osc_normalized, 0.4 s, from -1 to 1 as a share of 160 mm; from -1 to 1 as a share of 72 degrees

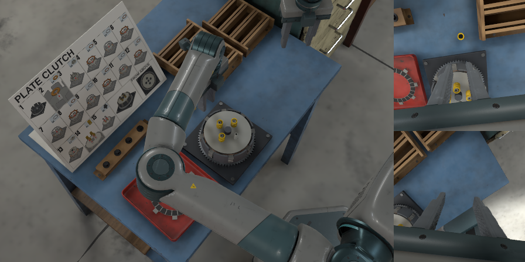R 515 -275 978, 0 0 -100, -70 -72 0, 60. L 614 10 901, -1 0 -100, 1 -100 0, 29. Camera 191 574 2140, 28 -34 -90, -77 -63 0

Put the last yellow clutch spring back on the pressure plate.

[0.003, 0.000, -0.001, 0.000, 0.000, 0.000, 0.06, 0.242, -0.056, -0.334, 0.003, 0.000, 0.000, 0.55]
